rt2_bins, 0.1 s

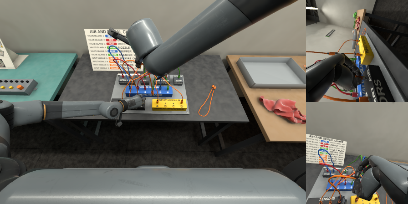R 531 50 378, 15 31 -94, 91 -42 1, 0, tips 17 35 108, 24 50 109, 6 45 64, -14 42 56. L 529 87 89, 69 -6 -72, -15 96 -22, 4, tips 16 -37 123, 24 -56 124, 6 -60 125, -13 -52 121. Base. Head 0 57. Camera 118 1 715, 54 0 -84, 0 -100 0

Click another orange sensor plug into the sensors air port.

0 128 128 128 128 128 128 255 128 128 128 128 128 128 128 128 128 128 128 128 127 128 127 128 128 128 255 128 128 128 128 128 128 128 128 128 128 128 128 128 128 128 128 128
